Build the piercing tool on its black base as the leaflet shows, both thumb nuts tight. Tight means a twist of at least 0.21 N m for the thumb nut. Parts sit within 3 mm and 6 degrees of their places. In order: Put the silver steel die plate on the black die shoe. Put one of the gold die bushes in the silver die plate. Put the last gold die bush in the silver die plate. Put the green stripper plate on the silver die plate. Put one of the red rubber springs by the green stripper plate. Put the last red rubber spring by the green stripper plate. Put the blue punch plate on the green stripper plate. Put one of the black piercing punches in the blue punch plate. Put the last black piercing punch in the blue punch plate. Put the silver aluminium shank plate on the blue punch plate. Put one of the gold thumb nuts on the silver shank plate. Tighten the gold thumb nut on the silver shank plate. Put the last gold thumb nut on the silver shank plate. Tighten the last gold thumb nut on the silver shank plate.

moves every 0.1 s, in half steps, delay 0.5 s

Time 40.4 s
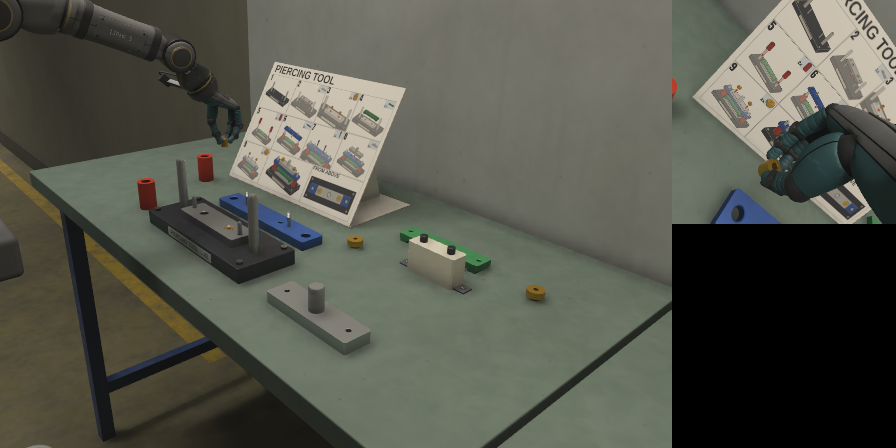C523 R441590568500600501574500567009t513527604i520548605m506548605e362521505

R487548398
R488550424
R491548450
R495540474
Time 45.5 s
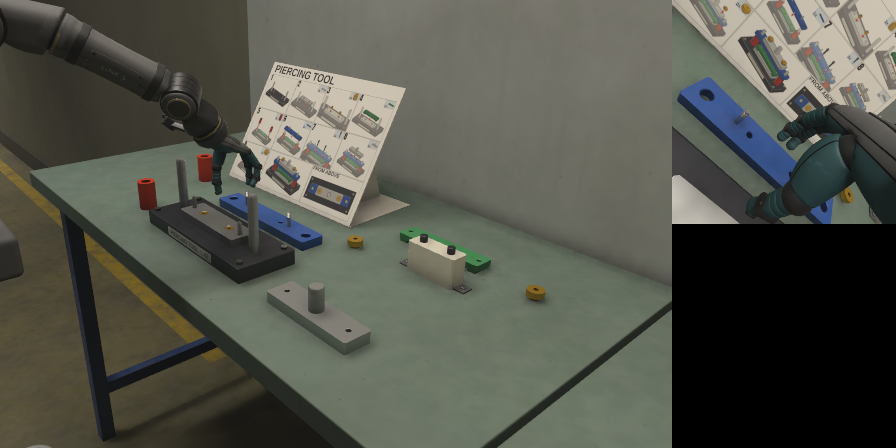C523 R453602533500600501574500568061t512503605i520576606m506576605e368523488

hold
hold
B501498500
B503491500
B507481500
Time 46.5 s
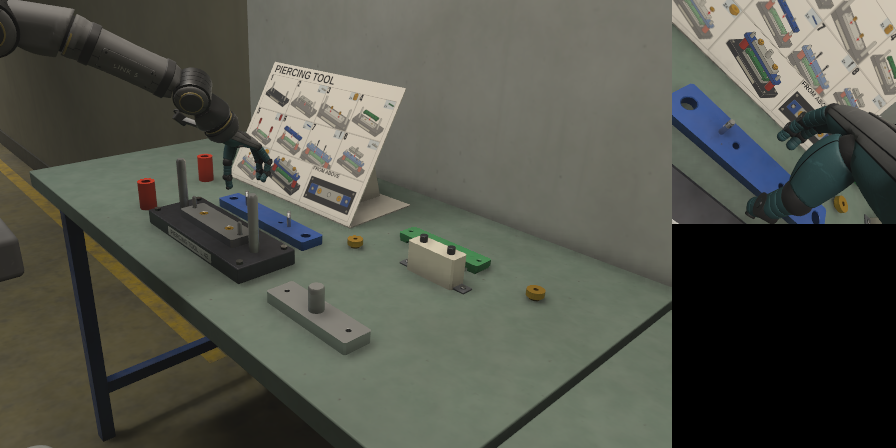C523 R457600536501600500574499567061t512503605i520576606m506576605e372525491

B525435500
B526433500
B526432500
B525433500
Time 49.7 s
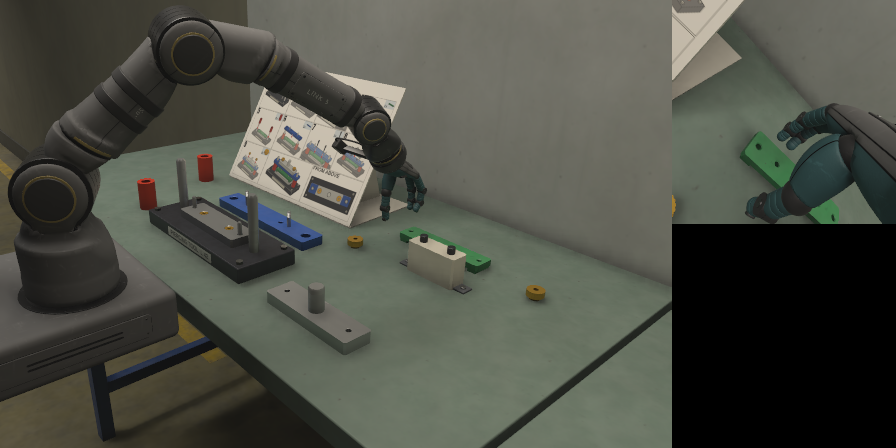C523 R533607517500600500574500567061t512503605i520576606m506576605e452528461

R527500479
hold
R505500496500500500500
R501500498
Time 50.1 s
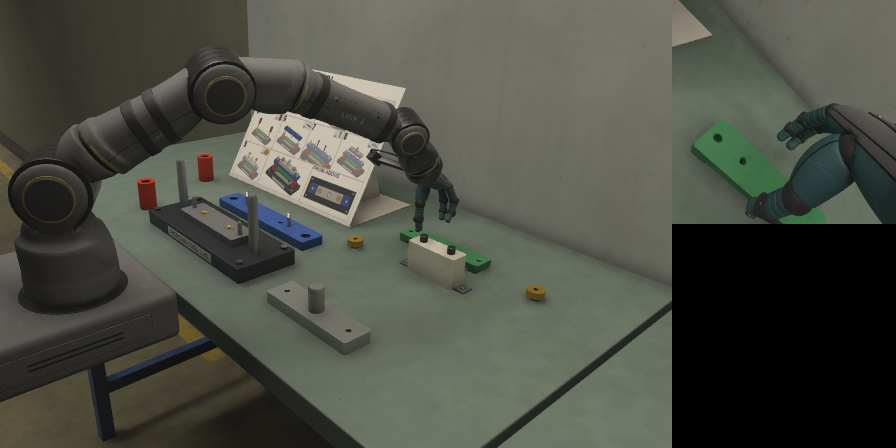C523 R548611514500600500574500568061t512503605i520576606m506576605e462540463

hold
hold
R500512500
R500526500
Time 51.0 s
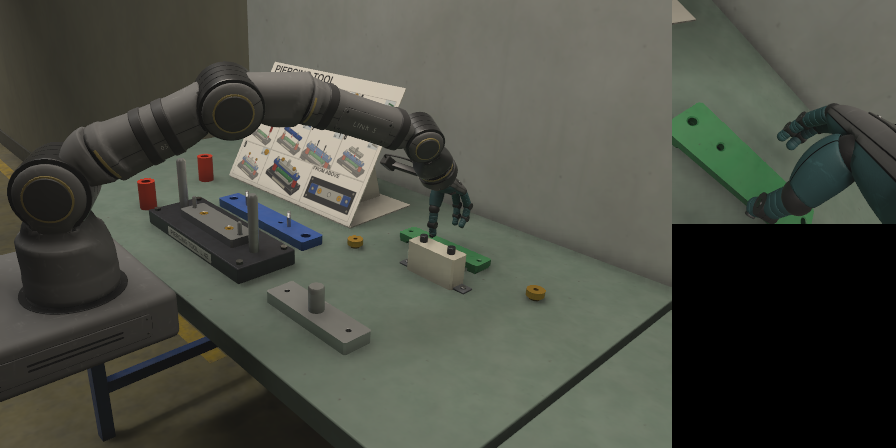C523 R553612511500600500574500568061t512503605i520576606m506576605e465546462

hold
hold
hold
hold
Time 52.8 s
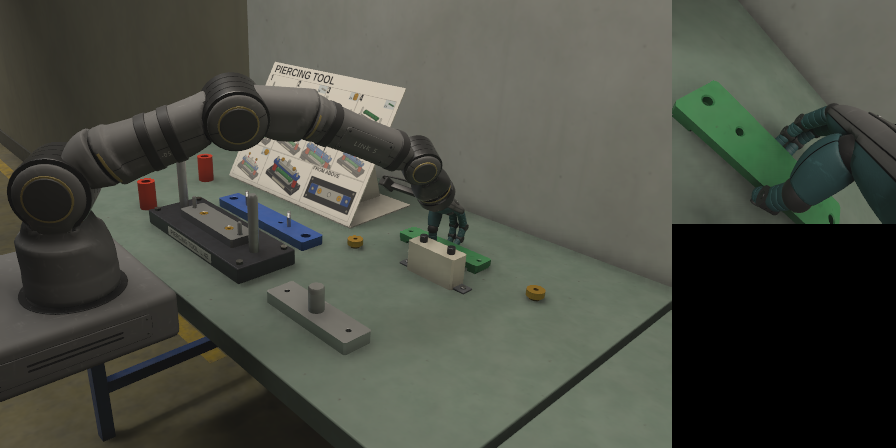C523 R553621511500600500574500568042t513511605i520565606m506565605e467549462

R500490500t502525494i499486497m499487496
R500474500
R500450500
R498420499
R495394497
R491368495
R481356489
R466356479
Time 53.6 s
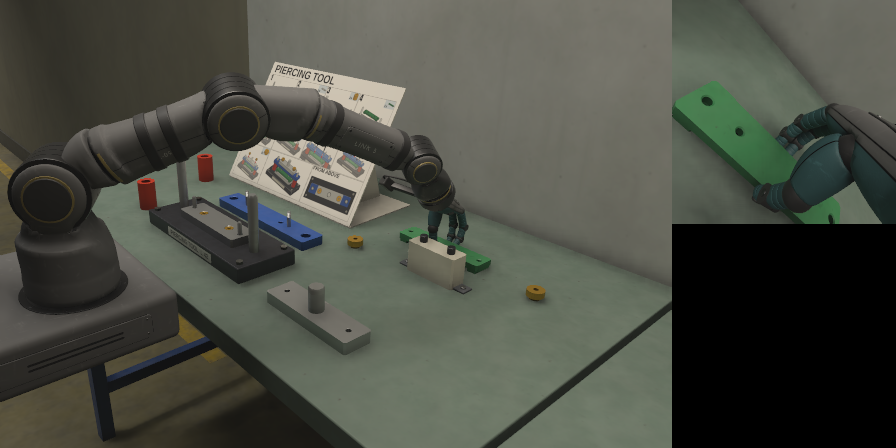C523 R553621511500600500574500568038t513513604i521564605m505564605e467549462

R444392466500502500500
R423446453
R420502451
R432540458
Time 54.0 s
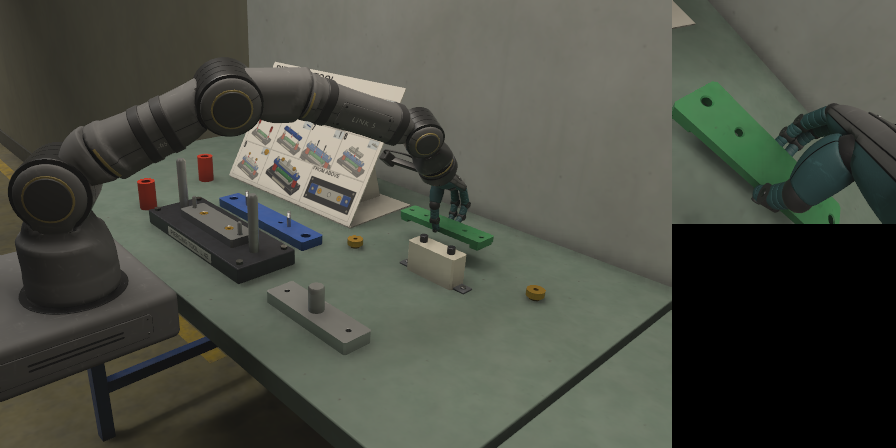C523 R552607510500600500574500568038t513513605i521563605m505564605e464543461

R453546473
R476532485
hold
hold
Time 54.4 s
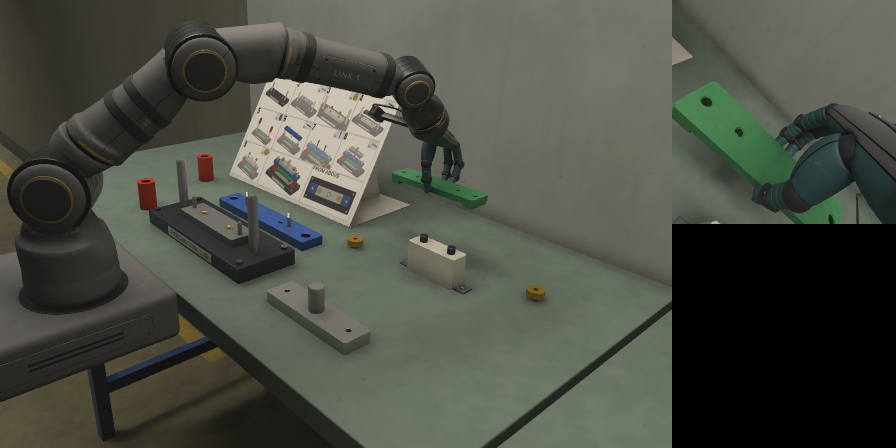C523 R545588506501600501574499567038t513513605i521563605m505564605e455530457

hold
hold
hold
hold
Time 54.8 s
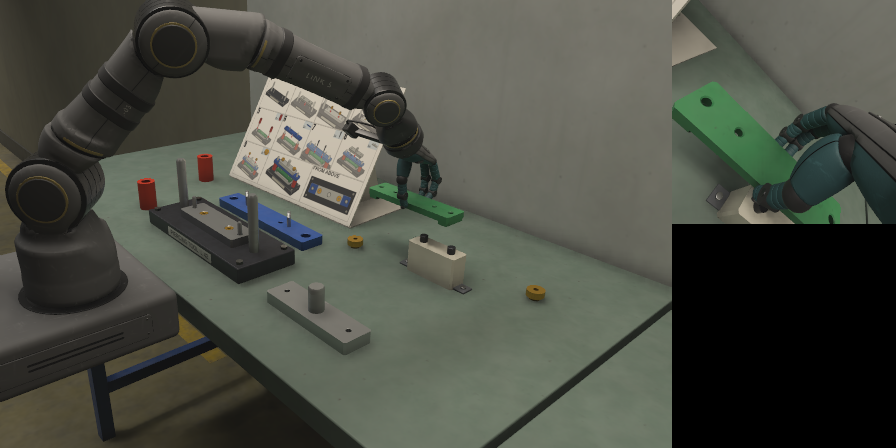C523 R536595501501600500574499567038t513513605i521563605m505564605e449523453

R498494499
hold
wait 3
B497505500
B491514500
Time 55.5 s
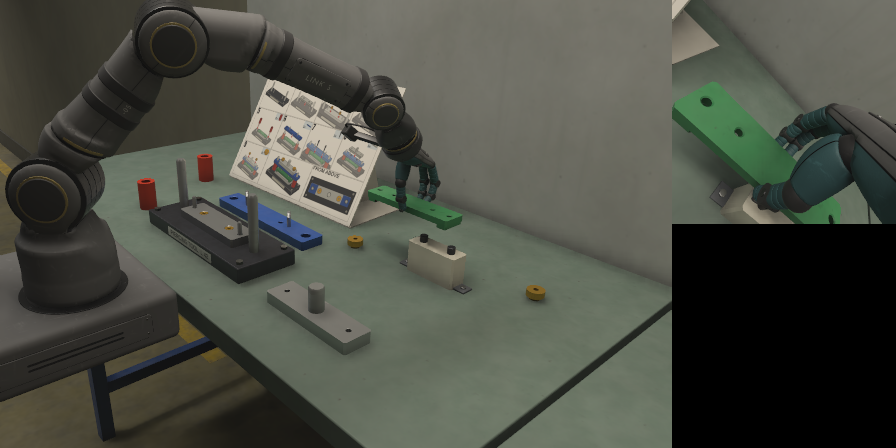C523 R536596500500600500574500567038t513513605i521563605m505564605e449523453

B484526500
R492490502 B478536500
B472545500
B468551500
B465556500
B463559499
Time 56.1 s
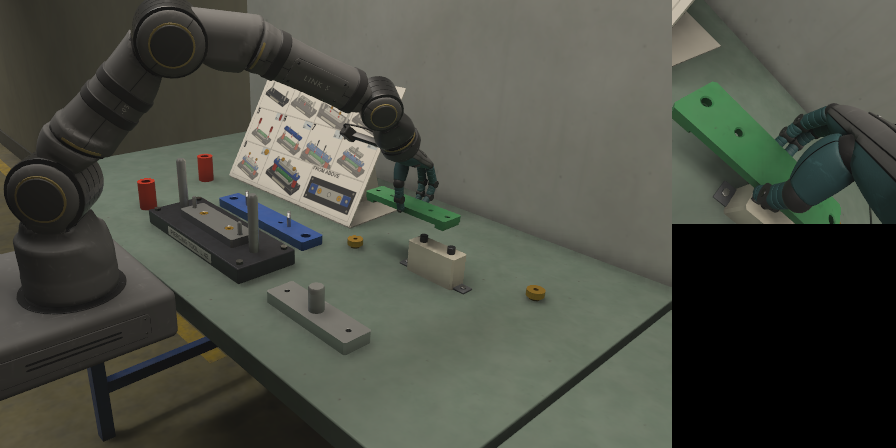C523 R534596501500600500574500567038t513513605i521563605m505564605e447523454

B463560499
B464558500
B467554500
B470548500
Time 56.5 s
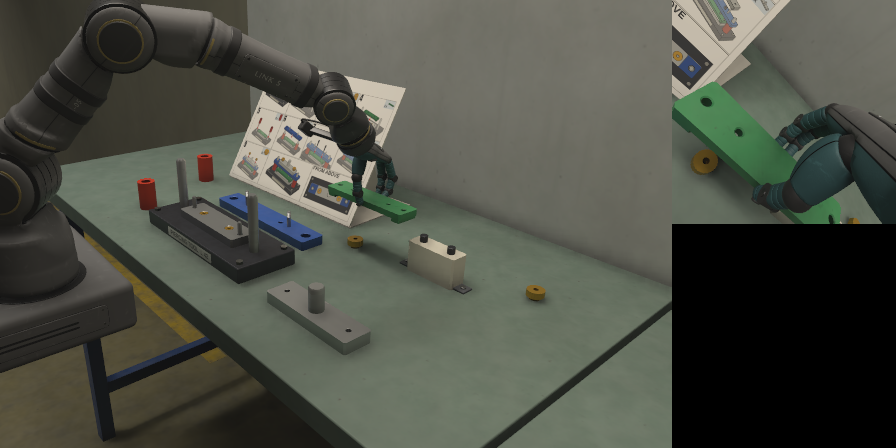C523 R514596507500600500574500567038t513513605i521563605m505564605e428523459

B475540500
B480531500
B487520500
B494509500
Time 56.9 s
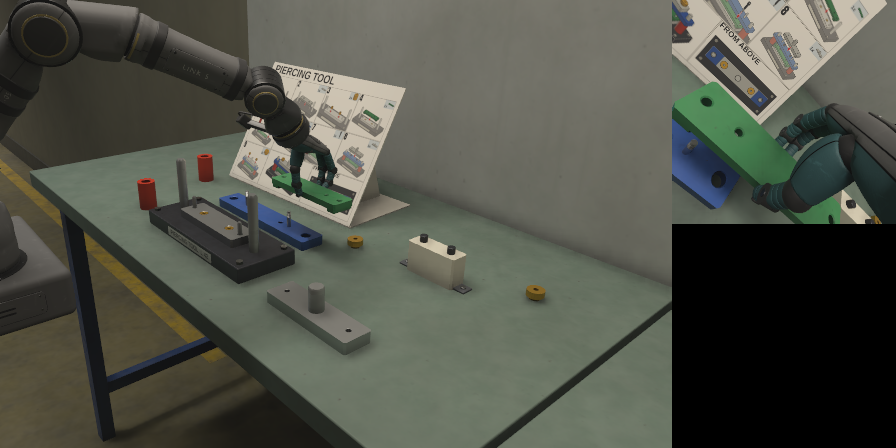C523 R487596515500600500574500567038t513513605i521563605m505564605e401523467

hold
hold
hold
hold
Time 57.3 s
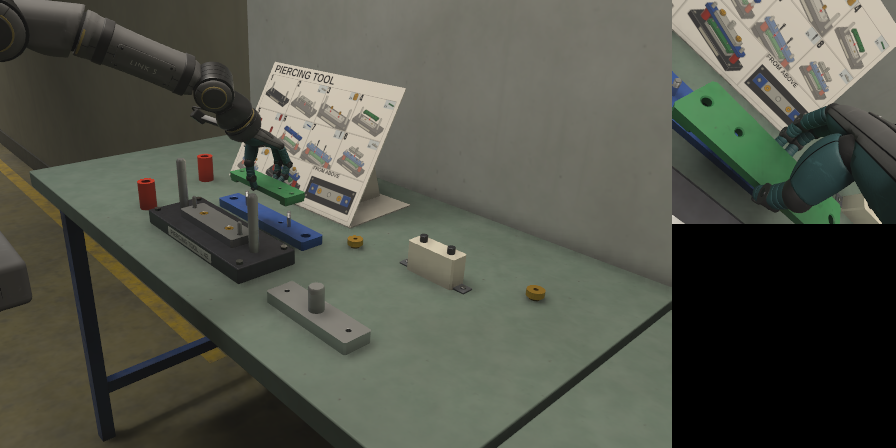C523 R468595521500600500574500567038t513513605i521563605m505564605e382523473

Rm500488497
hold
hold
R498470499
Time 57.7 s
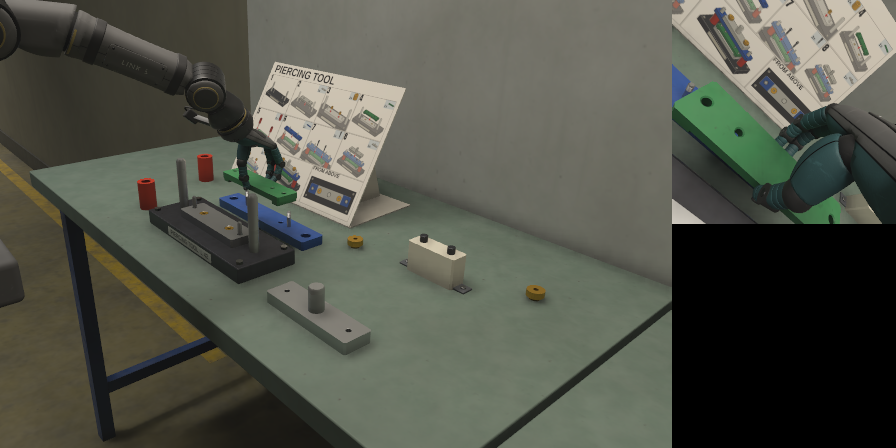C523 R466596521500600500574500567038t513513605i521563605m505564605e379523474

R497442498
R492406498
R483388494
R459384487499498502500
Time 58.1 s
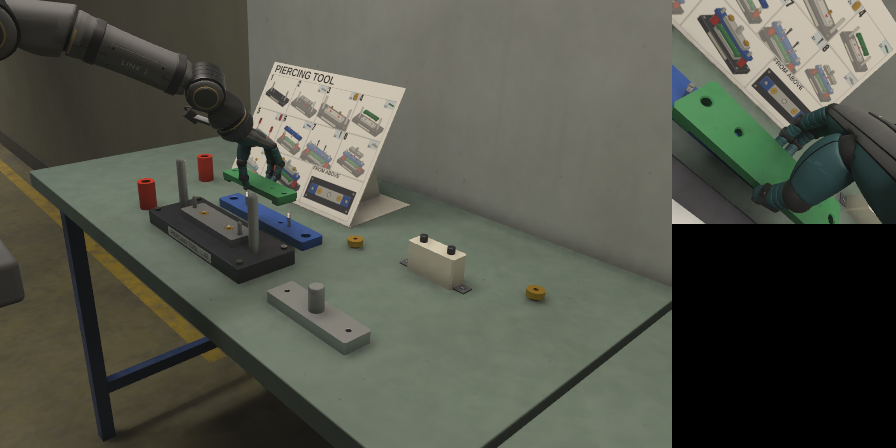C523 R466596521500600500574500567038t513513605i521563605m506564605e379523474

R435400479
R416458472
R412522472
R429580475
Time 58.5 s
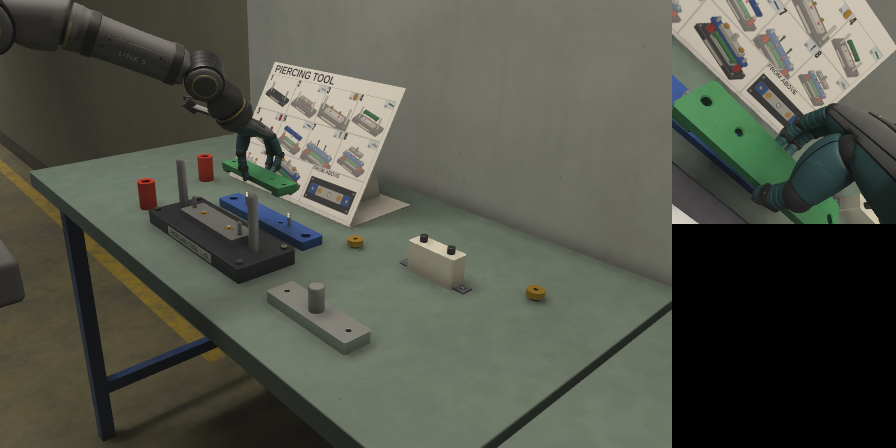C523 R465589521500600500574500567038t513513605i521563605m506564605e377522474

R449608483
R470610491501500503500
R484598495
R492578498
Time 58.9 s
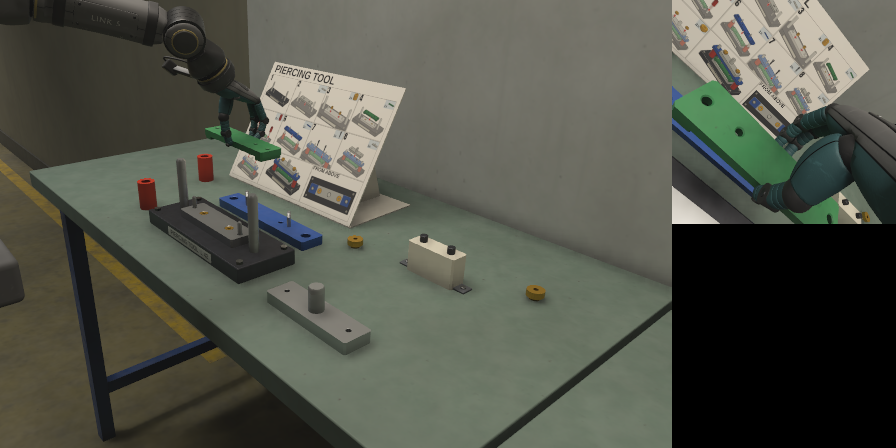C523 R457574518500600500574500567038t513513605i521563605m506564605e367515472

R497558498499500502500
R497534498
R499514497
R498502499
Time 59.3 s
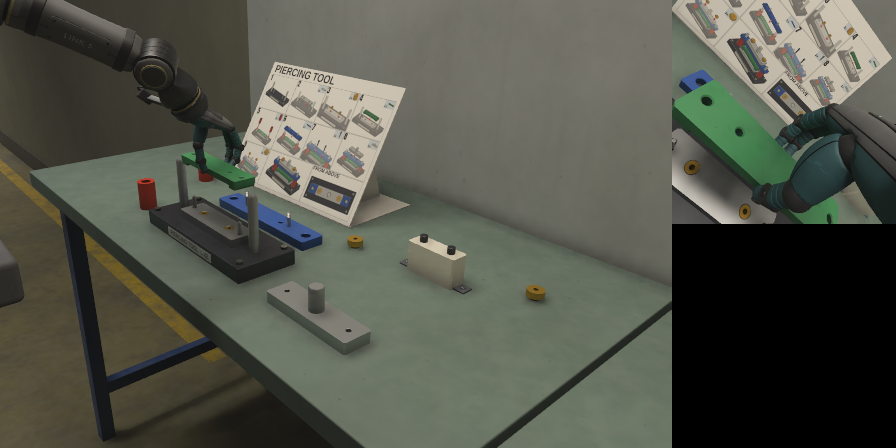C523 R447589515500600500574500567038t513513605i521563605m506564605e362513471

hold
hold
R500498500499500497500
R500500500498500496500
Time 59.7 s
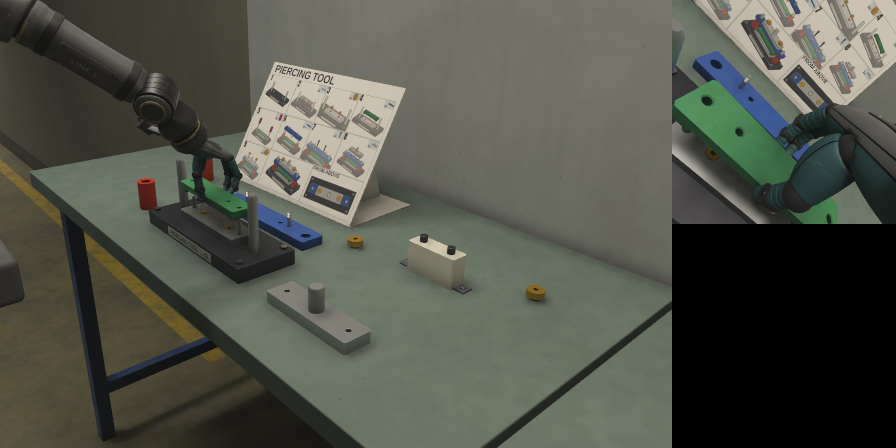C523 R446601515499600500574501567038t513513605i521563605m506564605e366515470

R500506500496500495500
R500508500
R500514500
R500518500
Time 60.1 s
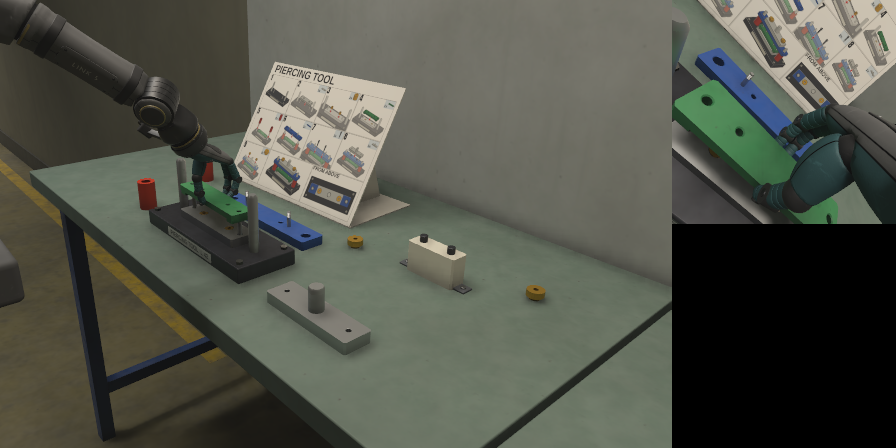C523 R446602515498600500574501567038t513513605i521563605m506564605e367515470

R499520502
R500522500
R500518500
R500514500
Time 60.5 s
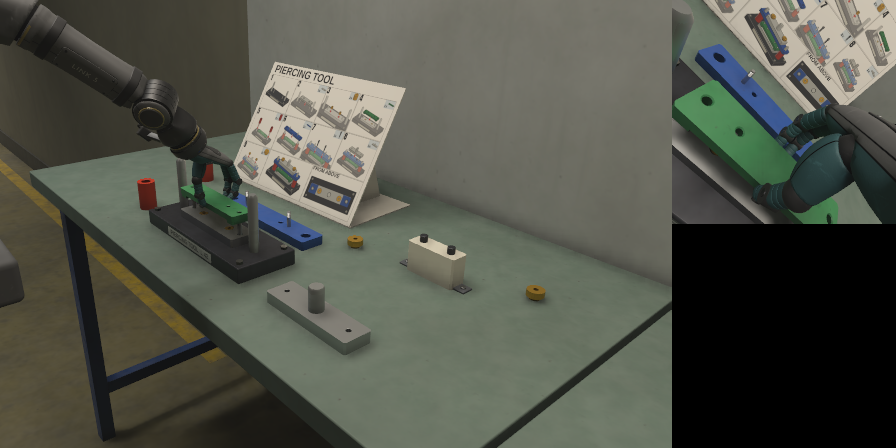C523 R446603515501600498574501567038t513513605i521563605m506564605e367515470

hold
hold
hold
R500496500
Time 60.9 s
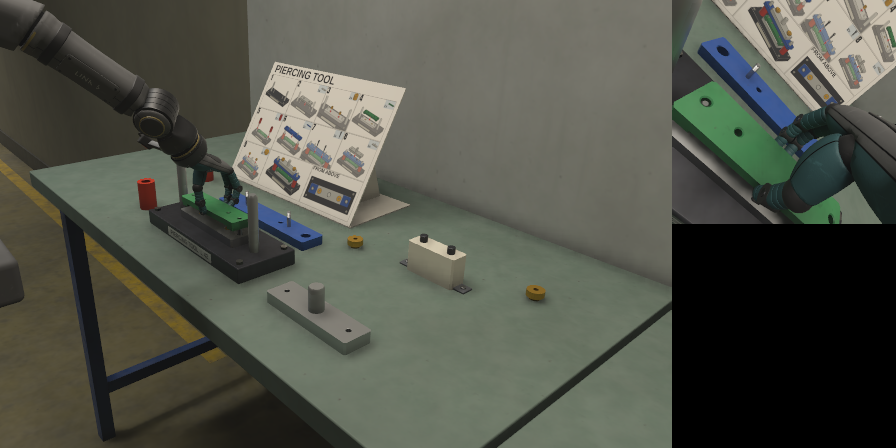C523 R446607515501600498574501567038t513513605i521563605m506563605e369516470

hold
hold
hold
hold
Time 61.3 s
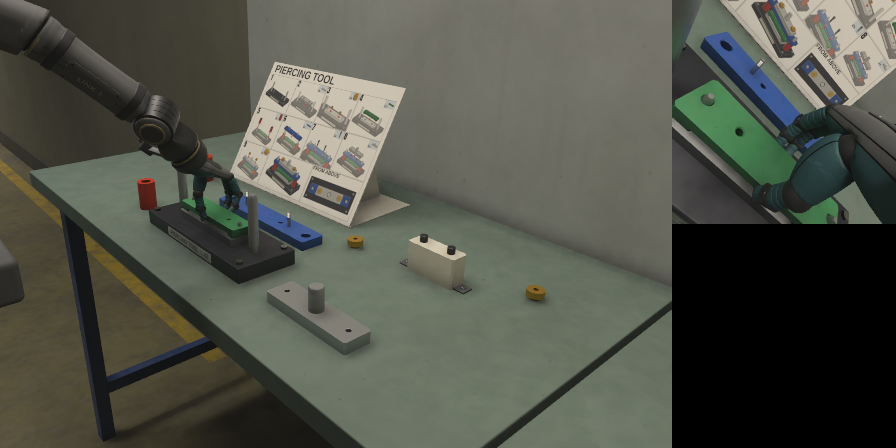C523 R446609515501600498574501567038t513512605i521563605m506563605e370517470

hold
R500498500
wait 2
R500500500t502520496i499491498m499491497
R500500500500502500500t501507499i499497499m500497499
Rt500499500i500501500m500501500
R500496500500500500500t500499500i500501500m500501500
R500484500t500498500i500502500m500502500
R500468500t500498500i500502500m500502500
R498444503t500495500i500505500m500505500
R496426510t500493500i500509500m500509500
R491406530t500495500
R485398552502500501500
